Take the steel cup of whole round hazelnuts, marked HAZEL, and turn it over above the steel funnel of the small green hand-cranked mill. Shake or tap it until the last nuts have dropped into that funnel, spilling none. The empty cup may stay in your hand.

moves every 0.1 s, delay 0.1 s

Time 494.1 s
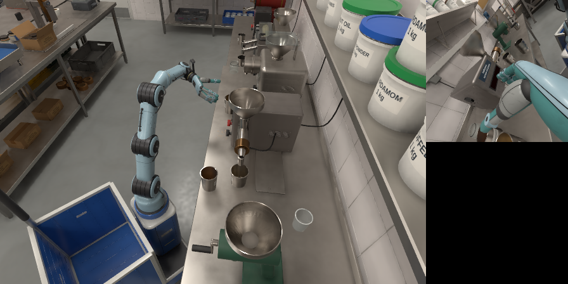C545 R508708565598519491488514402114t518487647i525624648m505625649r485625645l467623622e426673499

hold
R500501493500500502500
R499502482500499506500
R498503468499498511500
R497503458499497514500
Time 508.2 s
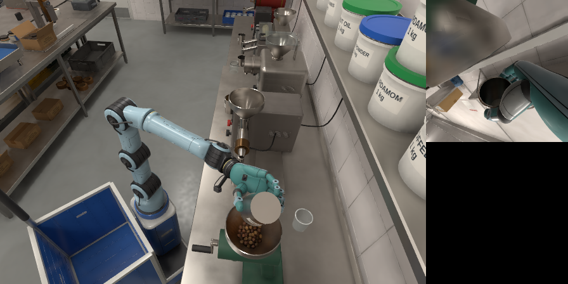C545 R530645332493460408598515486070t519511648i525598649m504600649r485595645l467594630e411657443

R500506500
R499488500
R499491500500500500500
R500510500
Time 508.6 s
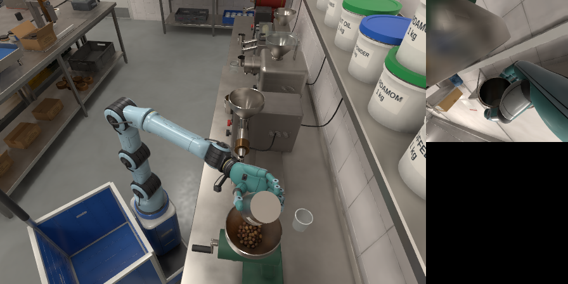C545 R530645332493460408598515486070t519511648i525598649m504600649r485595645l467594630e410657444

R501517500
R500510500
hold
hold
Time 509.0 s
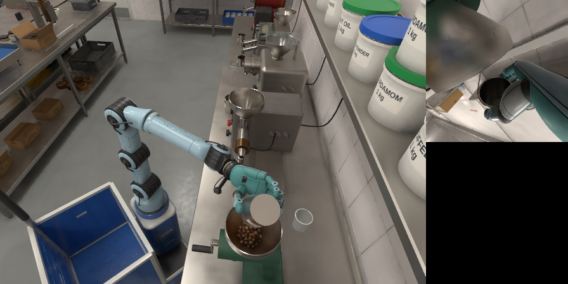C545 R530649332493461408598515486070t519511648i525598649m504600649r485595645l467594630e411657443

hold
R499492501504499497500
R499483502509498493500
R497474505513497489500
R495473508515496488500
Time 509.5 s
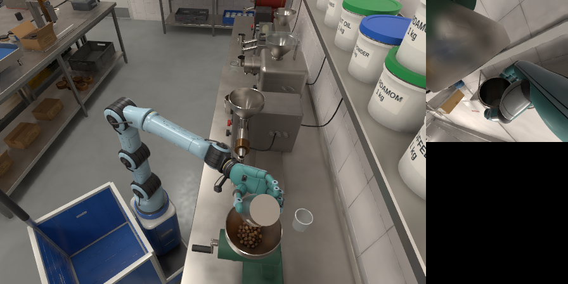C545 R530648332493463407598514487070t519511648i525598649m504600649r485595645l467594630e410657444

R492473513516496487500
R490475517517497486500
R488479520516497486500
R486482521515498487500
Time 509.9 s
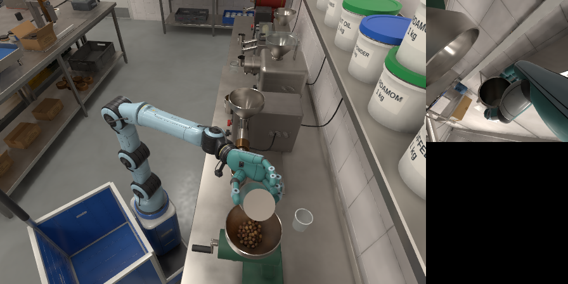C545 R528639335493485401600499493070t519511648i525598649m504600649r485595645l467594630e406657446

R486487521514498489500
R488490519512499490500
R492495512
hold
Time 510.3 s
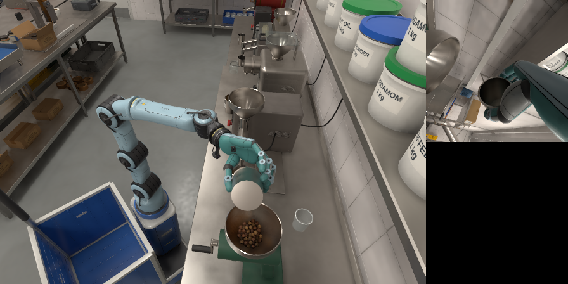C545 R523635343494504400599485494070t519511648i525598649m504600649r485595645l467594630e400658448

hold
hold
hold
hold
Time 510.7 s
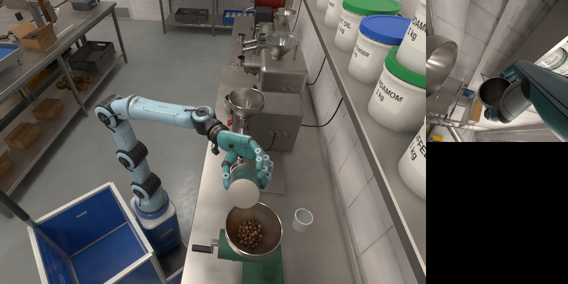C545 R522634344494507400598483493070t519511648i525598649m504600649r485595645l467594630e399658449

hold
hold
hold
hold
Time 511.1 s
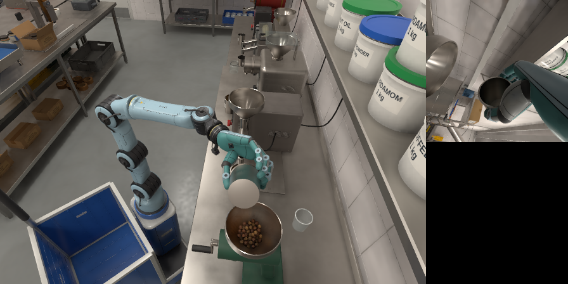C545 R522634344494507400598483493070t519511648i525598649m504600649r485595645l467594630e400658449

hold
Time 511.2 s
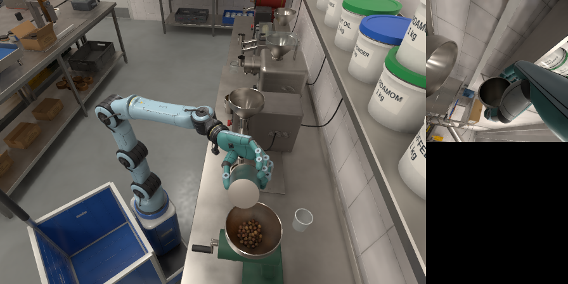C545 R522634344494507400598483493070t519511648i525598649m504600649r485595645l467594630e400658449

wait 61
Rt500538493r501495499
hold
hold
hold
hold
hold
hold
hold
hold
hold
hold
hold
hold
hold
hold
hold
hold
hold
hold
hold
hold
hold
hold
hold
hold
hold
hold
hold
hold
hold
hold
hold
hold
hold
hold
hold
Rt501538493m501487498r500496500
hold
hold
hold
hold
hold
hold
hold
hold
hold
hold
hold
hold
hold
hold
hold
hold
hold
hold
hold
hold
hold
hold
hold
hold
hold
hold
hold
hold
hold
hold
hold
hold
Rt502538493
done
